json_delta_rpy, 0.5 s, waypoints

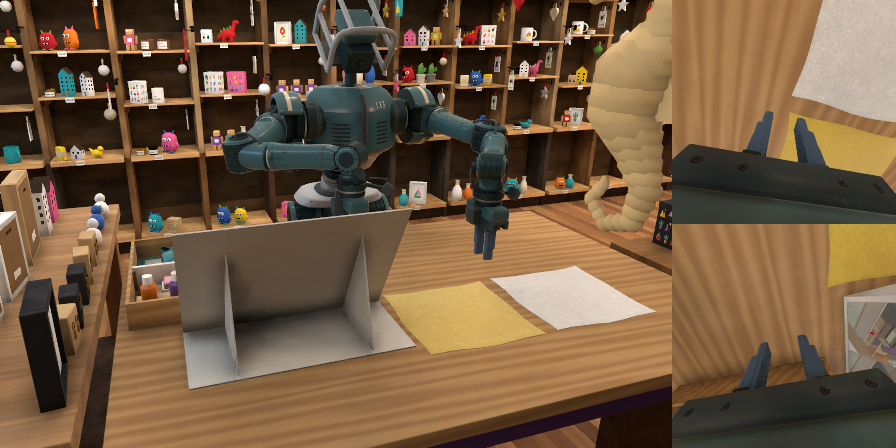R 527 -174 99, -1 0 -100, 100 -2 -1, 38. L 608 132 71, 0 -1 -100, 100 -1 0, 30. Base. Camera 1633 -565 560, -90 29 -33, 31 95 -1

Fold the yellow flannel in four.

{"right": {"position": {"x": 90.4, "y": 63.5, "z": -49.8}, "rotation": {"roll": -0.1, "pitch": -1.8, "yaw": 0.0}, "grip": 0.27}, "left": {"position": {"x": 19.7, "y": -26.6, "z": -27.6}, "rotation": {"roll": -0.1, "pitch": -1.1, "yaw": 0.1}}}
